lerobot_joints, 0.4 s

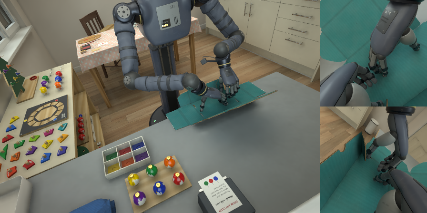R joints 37 16 -50 85 62 -68 -43, 488 24 774, 2 2 -100, 7 100 3, 96, tips 13 -12 123, 21 102 125, 4 108 124, -12 107 121, -28 104 102. L joints 22 32 -47 117 17 -83 48, 458 117 792, -9 -3 -100, -99 10 9, 39, tips 14 -19 125, 21 -73 126, 4 -73 125, -13 -73 122, -27 -76 109. Torso joints 687. Base. Camera 1078 -373 1410, -74 17 -65, 36 92 -17
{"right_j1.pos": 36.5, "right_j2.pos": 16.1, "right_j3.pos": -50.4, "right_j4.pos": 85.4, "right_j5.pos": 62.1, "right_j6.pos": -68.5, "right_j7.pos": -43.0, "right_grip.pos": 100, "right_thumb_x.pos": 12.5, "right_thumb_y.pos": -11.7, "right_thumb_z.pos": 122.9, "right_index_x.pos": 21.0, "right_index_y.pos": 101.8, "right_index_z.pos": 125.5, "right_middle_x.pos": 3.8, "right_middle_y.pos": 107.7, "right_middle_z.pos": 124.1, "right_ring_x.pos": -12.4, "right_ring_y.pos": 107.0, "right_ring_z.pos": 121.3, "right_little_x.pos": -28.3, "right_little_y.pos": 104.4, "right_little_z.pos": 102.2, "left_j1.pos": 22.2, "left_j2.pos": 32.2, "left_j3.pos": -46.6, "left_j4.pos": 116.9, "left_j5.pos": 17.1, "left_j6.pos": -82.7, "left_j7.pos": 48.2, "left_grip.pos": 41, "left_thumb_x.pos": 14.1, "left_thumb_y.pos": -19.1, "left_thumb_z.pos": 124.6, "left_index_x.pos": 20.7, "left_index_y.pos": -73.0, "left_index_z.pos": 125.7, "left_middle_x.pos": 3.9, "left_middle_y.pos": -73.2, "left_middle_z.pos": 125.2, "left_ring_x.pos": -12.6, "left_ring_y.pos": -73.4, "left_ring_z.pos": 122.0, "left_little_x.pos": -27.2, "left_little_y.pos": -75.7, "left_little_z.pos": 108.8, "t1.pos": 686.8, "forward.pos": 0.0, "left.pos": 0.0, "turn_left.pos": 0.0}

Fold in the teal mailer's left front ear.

{"right_j1.pos": 35.9, "right_j2.pos": 15.9, "right_j3.pos": -50.6, "right_j4.pos": 83.5, "right_j5.pos": 62.5, "right_j6.pos": -67.8, "right_j7.pos": -44.4, "right_grip.pos": 89, "right_thumb_x.pos": 14.6, "right_thumb_y.pos": -7.9, "right_thumb_z.pos": 124.0, "right_index_x.pos": 21.0, "right_index_y.pos": 104.4, "right_index_z.pos": 125.0, "right_middle_x.pos": 3.9, "right_middle_y.pos": 105.1, "right_middle_z.pos": 125.3, "right_ring_x.pos": -12.5, "right_ring_y.pos": 107.4, "right_ring_z.pos": 122.0, "right_little_x.pos": -28.2, "right_little_y.pos": 105.0, "right_little_z.pos": 101.9, "left_j1.pos": 20.5, "left_j2.pos": 32.7, "left_j3.pos": -46.9, "left_j4.pos": 119.6, "left_j5.pos": 15.9, "left_j6.pos": -84.0, "left_j7.pos": 49.3, "left_grip.pos": 38, "left_thumb_x.pos": 16.5, "left_thumb_y.pos": -21.9, "left_thumb_z.pos": 124.7, "left_index_x.pos": 20.7, "left_index_y.pos": -73.4, "left_index_z.pos": 125.4, "left_middle_x.pos": 3.9, "left_middle_y.pos": -73.1, "left_middle_z.pos": 125.5, "left_ring_x.pos": -12.6, "left_ring_y.pos": -73.4, "left_ring_z.pos": 121.9, "left_little_x.pos": -27.6, "left_little_y.pos": -76.1, "left_little_z.pos": 108.8, "t1.pos": 686.1, "forward.pos": 0.1, "left.pos": 0.0, "turn_left.pos": 0.0}
